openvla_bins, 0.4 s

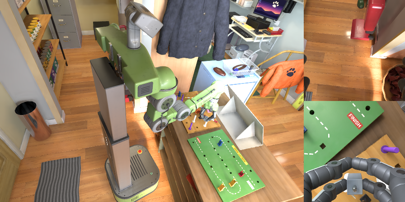R 384 126 1259, -15 85 51, -94 -29 20, 0, tips 18 -8 141, 18 3 140, -18 16 146, -18 -16 146. L -335 -455 1541, -21 28 94, 95 -18 27, 126, tips 18 74 147, 18 -74 147, -18 -74 147, -18 74 147. Base. Camera 1093, 6 -71 -70

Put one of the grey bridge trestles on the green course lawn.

134 188 87 123 167 166 0 128 116 134 128 144 138 128 142 137 128 114 137 128 128 128 128 128 128 255 128 128 128 128 128 128 128 128 128 128 128 128 128 128 128
